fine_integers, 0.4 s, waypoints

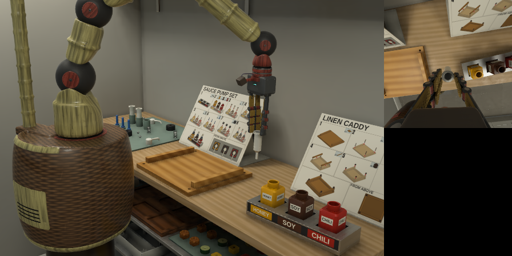R 376 -500 251, 0 2 -100, -41 -91 -1, 33. Base. Camera -926 -1148 664, 78 56 -28, 58 -82 0
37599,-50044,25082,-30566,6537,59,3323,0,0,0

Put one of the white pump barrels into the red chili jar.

31209,-63791,25609,-30585,7129,48,2787,-2,1,1
